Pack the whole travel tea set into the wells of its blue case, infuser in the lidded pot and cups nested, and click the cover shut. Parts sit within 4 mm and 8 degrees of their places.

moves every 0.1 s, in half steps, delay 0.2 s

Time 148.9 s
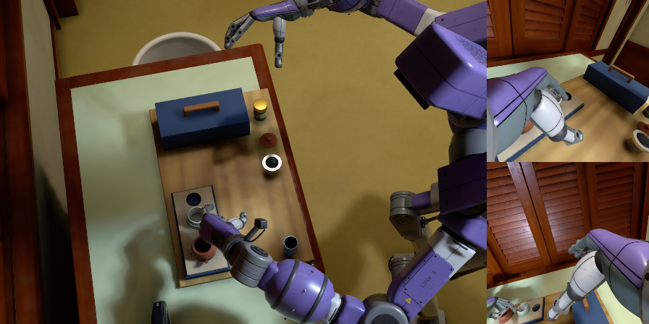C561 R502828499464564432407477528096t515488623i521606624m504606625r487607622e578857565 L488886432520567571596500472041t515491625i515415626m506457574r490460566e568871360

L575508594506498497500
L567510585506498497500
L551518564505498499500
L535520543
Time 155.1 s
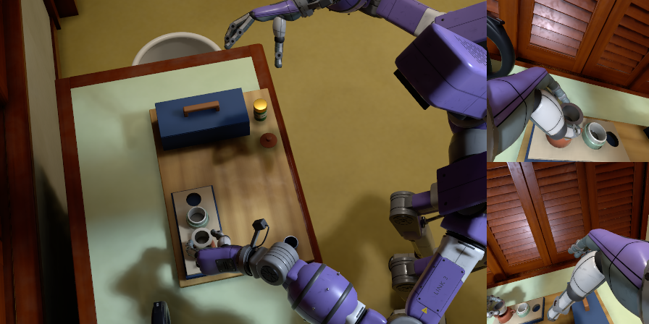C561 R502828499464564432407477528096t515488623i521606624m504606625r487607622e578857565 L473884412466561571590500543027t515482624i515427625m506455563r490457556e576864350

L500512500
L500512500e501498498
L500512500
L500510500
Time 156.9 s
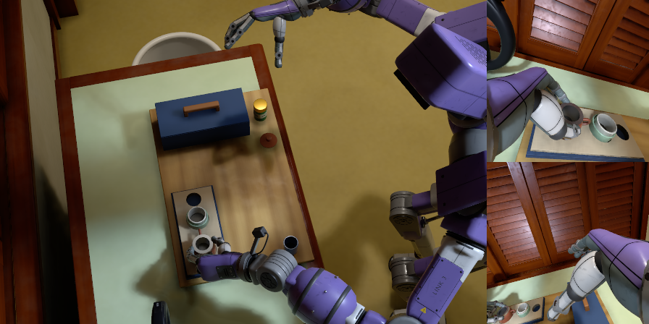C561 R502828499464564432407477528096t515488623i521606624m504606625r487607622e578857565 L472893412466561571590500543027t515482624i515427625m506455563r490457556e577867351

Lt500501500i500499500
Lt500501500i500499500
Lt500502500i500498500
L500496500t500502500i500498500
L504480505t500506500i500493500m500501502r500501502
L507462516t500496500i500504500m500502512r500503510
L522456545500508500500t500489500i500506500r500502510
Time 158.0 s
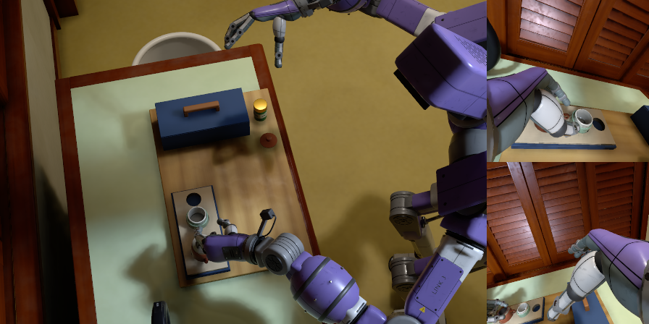C561 R502828499464564432407477528096t515488623i521606624m504606625r487607622e578857565 L479885423472561574593500536018t515476625i515430626m506457574r490460566e575866351

L556498611500536500500t500497500i500504500r500500499
L556500611500536500500t500495499i500506499m500500498r500500498
L559502615501538498500t500501500i499500500m500500501r500500501e464510539
L557504614501536498500t500501500i500497500r500500501e463510544
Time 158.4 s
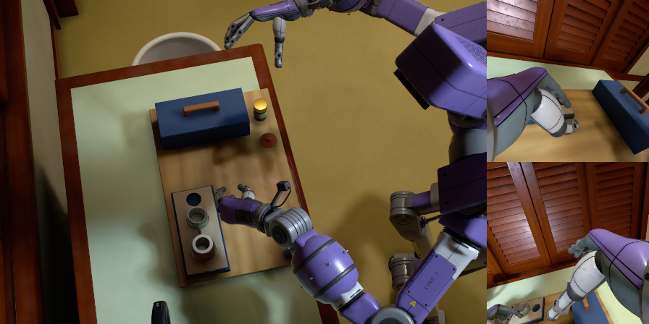C561 R502828499464564432407477528096t515488623i521606624m504606625r487607622e578857565 L491884446490562578599500512014t515474624i515434625m506456574r490460565e571868356

L556510611500536500500e464514551
L554520607500534500500e468520555
L547530594500528500500e475522552
L533538567500518500500
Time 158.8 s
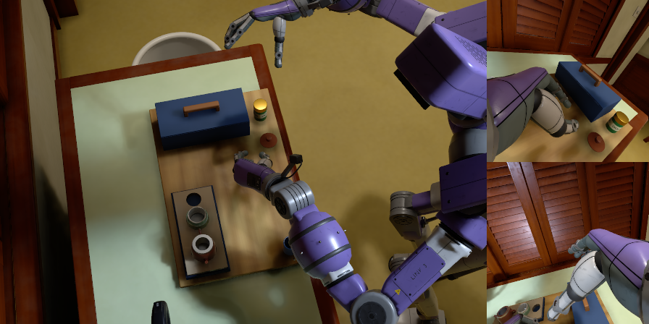C561 R502828499464564432407477528096t515488623i521606624m504606625r487607622e578857565 L503885469511562578599500486014t515474624i516433625m506456574r490460566e564871365

L521540540
L508528514
L502510504
hold
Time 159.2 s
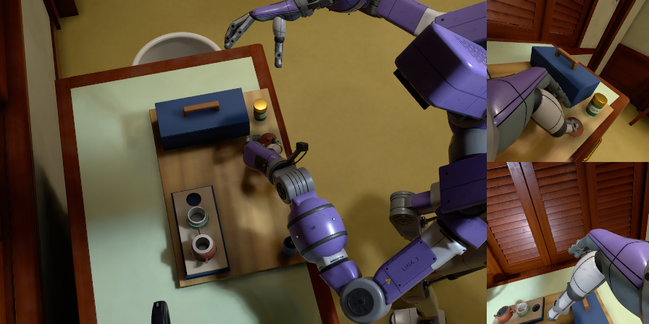C561 R502828499464564432407477528096t515488623i521606624m504606625r487607622e578857565 L510893482519562576597500475014t515474624i516433625m506456574r490460566e560875373

hold
L503516511
L506534522
L508544530
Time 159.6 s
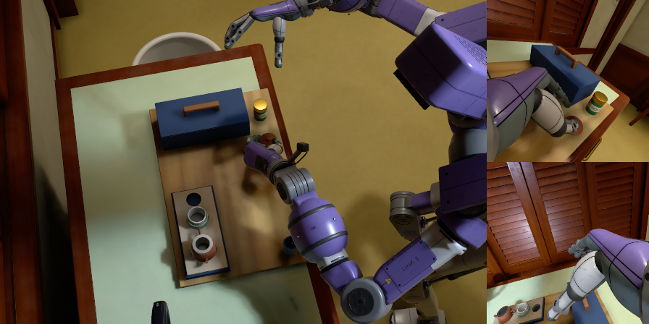C561 R502828499464564432407477528096t515488623i521606624m504606625r487607622e578857565 L510893482519562576597500476014t515474624i516433625m506456574r490460566e561876374

L506540529t500498500i500501500
L505526519t500496500i500503500
hold
Li500503500
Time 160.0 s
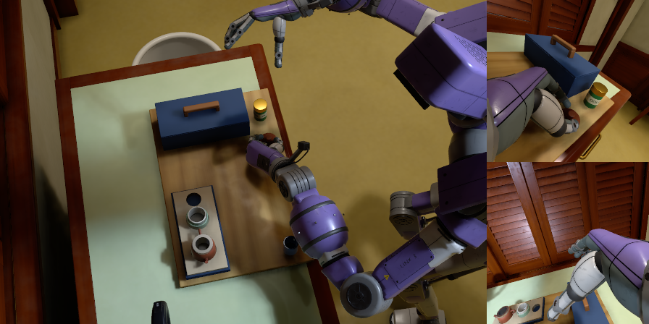C561 R502828499464564432407477528096t515488623i521606624m504606625r487607622e578857565 L511901488519562576597500476013t515473624i516433625m506456574r490460566e562881379

Lt500497500i500503500
Li500503500
Lt500497500i500503500
Lt499497500i500504500
hold
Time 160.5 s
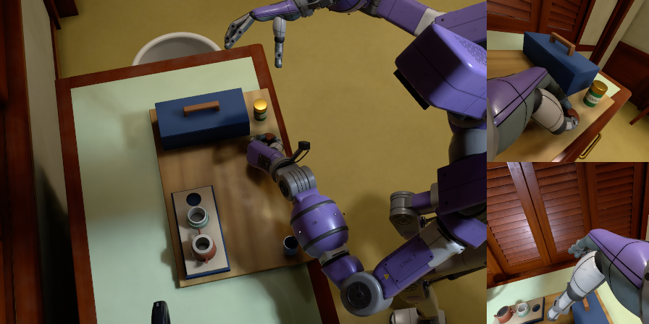C561 R502828499464564432407477528096t515488623i521606624m504606625r487607622e578857565 L511902488519562576597500476006t516468624i516438625m506456574r490460566e562882379

Lt499497500i500504500
Lt500497500i500499500
Lt500501500i500501500
L500502500t500497499i501505498m500500499
Lt500493498i501510497m500500497r500500497
L500498500t501489497i502512496
L499480497t500489497m500500497r500500497
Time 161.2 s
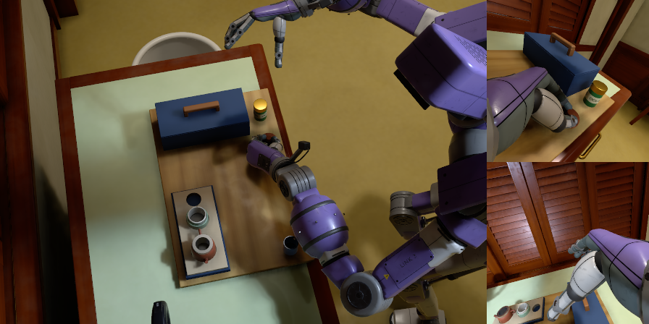C561 R502828499464564432407477528096t515488623i521606624m504606625r487607622e578857565 L511902488519562576597500476004t516467624i516440626m506456574r490460566e562882379

L495458493500498500500t500491497i501508497m500500497r500500497
L485434473500492500500t499495498i500504499m500500497
L476424449500484500500t500496499i500503499m500500497r500500497e495468465
L463430421500476500500m500500497r500499498e506466450
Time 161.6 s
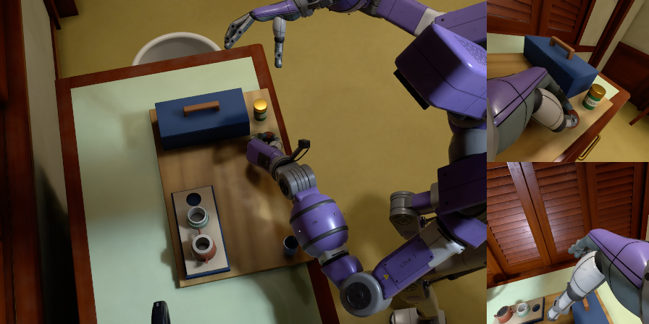C561 R502828499464564432407477528096t515488623i521606624m504606625r487607622e578857565 L511898487519562576597500476002t516466624i516442625m506456571r490460562e561880379

L454448404500470500500e517470443
L447468391500468500500e528476440
L447482388500468500500i501505499e531478442
L447492388500468500500i501504499e533480447
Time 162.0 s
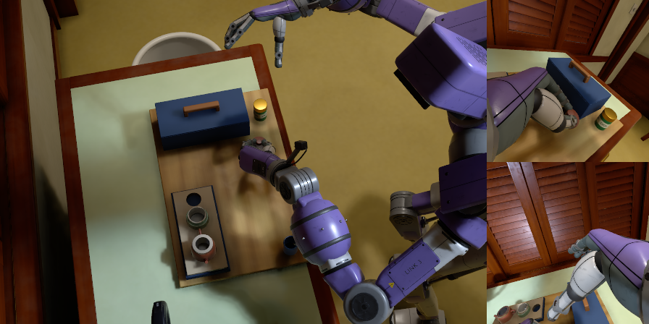C561 R502828499464564432407477528096t515488623i521606624m504606625r487607622e578857565 L504884473507562578600500491003t515466624i516441625m507456567r490459559e562874370

L447498388500468500500
L447500388500468500500
L447500388500468500500
L446502390500470500500
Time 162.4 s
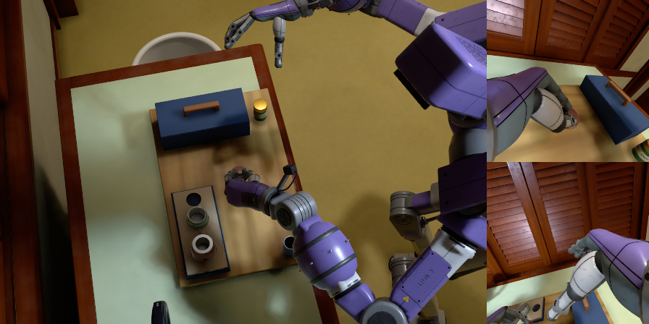C561 R502828499464564432407477528096t515488623i521606624m504606625r487607622e578857565 L492882450489562578599500514003t515466624i516441625m507456567r490459559e569870359

L446504390500470500500e520482473
L450506402500474500500e515482478
L456508412499480502500
L470514436499488502500
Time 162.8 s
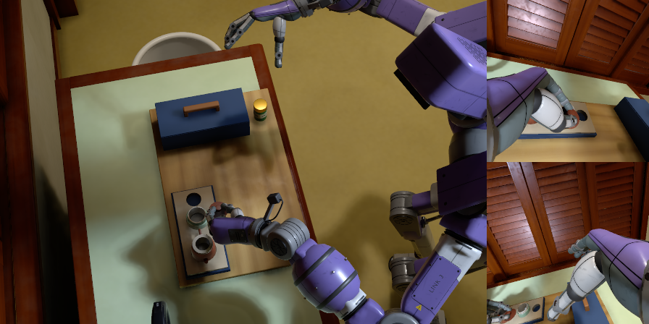C561 R502828499464564432407477528096t515488623i521606624m504606625r487607622e578857565 L480882427473561574594499535003t515466624i516441625m507456567r490459559e574867353

L481518461
L489512482
hold
hold
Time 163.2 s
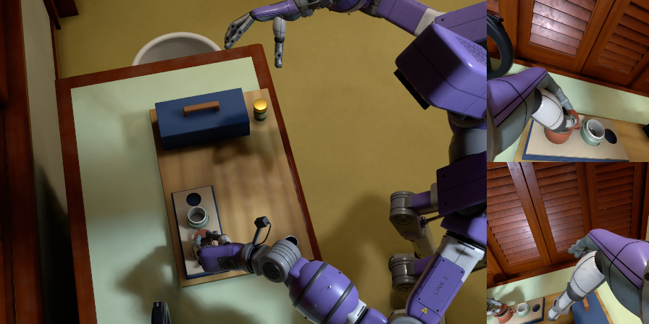C561 R502828499464564432407477528096t515488623i521606624m504606625r487607622e578857565 L473885413465561571590500544003t515466624i516441625m507456567r490459559e576865350

L500500500t502495499
hold
L500506500503500495500
L498510499506500494500
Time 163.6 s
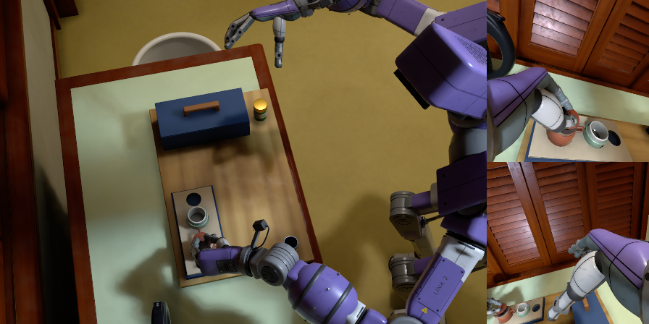C561 R502828499464564432407477528096t515488623i521606624m504606625r487607622e578857565 L473885412465561571590500544003t515466624i516441625m507456567r490459559e576865350

L498510499505500496500
L500510500
L502508501
L500510500
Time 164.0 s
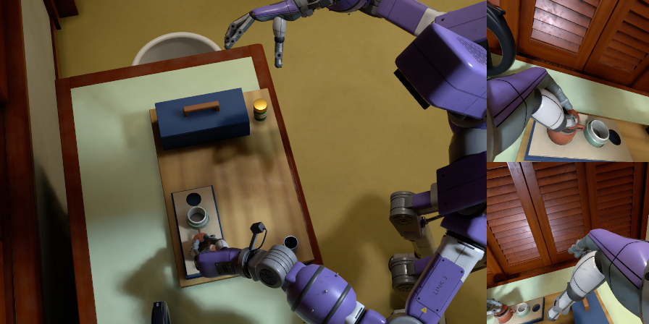C561 R502828499464564432407477528096t515488623i521606624m504606625r487607622e578857565 L472887412467561572590497544002t517466624i516441625m507456567r490459559e576865350

L500510500
L500510500
hold
L501502498501500498500
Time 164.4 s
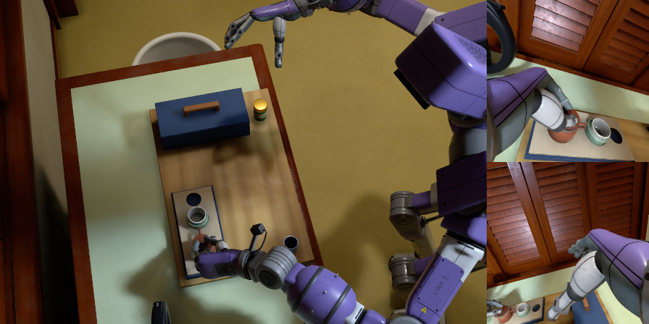C561 R502828499464564432407477528096t515488623i521606624m504606625r487607622e578857565 L473889412467560572590496544002t517466624i516441625m507456567r490459559e576866351

hold
L500502500
Lt500496499i500503499
L500500500t500499500i500501500
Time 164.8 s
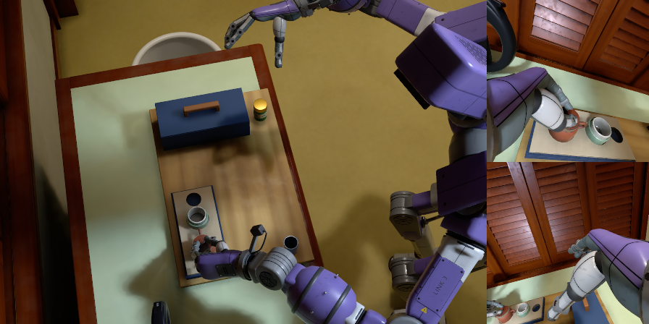C561 R502828499464564432407477528096t515488623i521606624m504606625r487607622e578857565 L473889412467560573590496544003t516466624i516441625m507456567r490459559e576866351

Lt500501500i500499500
Lt500501500i500498500
Lt501502500i500498500
Lt500503500i499497500
L500496500i499497500
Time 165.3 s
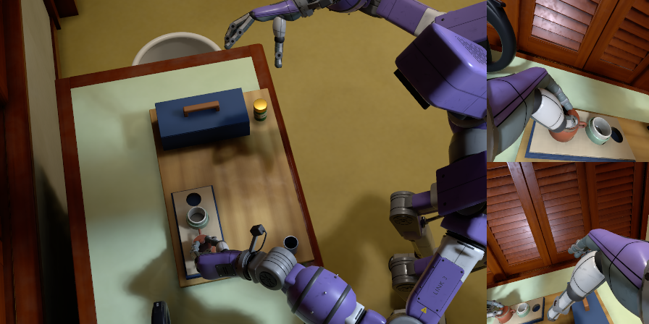C561 R502828499464564432407477528096t515488623i521606624m504606625r487607622e578857565 L473889412467560573590496544005t516468625i516440625m507456567r490459559e576866351

L500476500i499496500
L498450499i500498500m500500501r500500501
L500416496501502503500i500499500m500501503r500501504
L503390488500502504500t499501500m500501505r500501505
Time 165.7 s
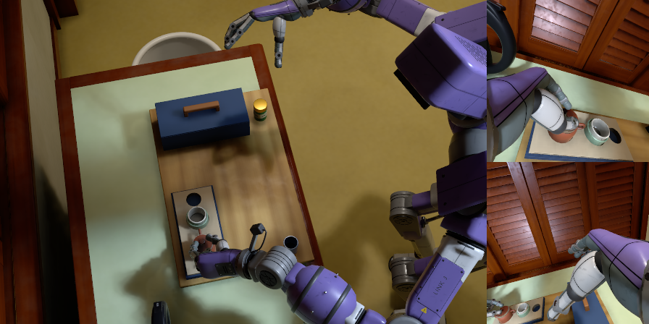C561 R502828499464564432407477528096t515488623i521606624m504606625r487607622e578857565 L473886412467560573590495544009t516470625i516436625m507456567r490459559e576866350

L506382469501502505500i499500500m500500505r500501505e503444474
L513388450501504505500m500500504
L520420417502504504500r500500502
L526460399502504504500
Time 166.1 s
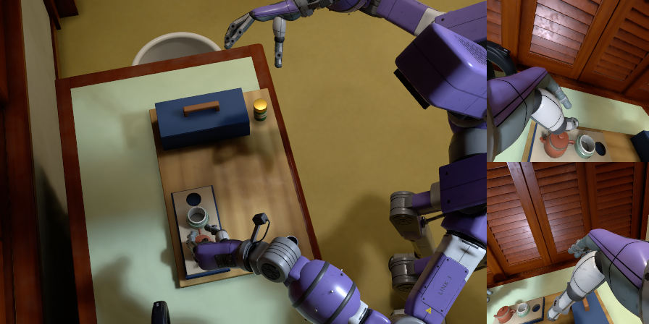C561 R502828499464564432407477528096t515488623i521606624m504606625r487607622e578857565 L473865408466559574590498543010t516471625i515436625m507457572r490460565e575858348

L521488408m499500501
L515498435
L508500466
hold
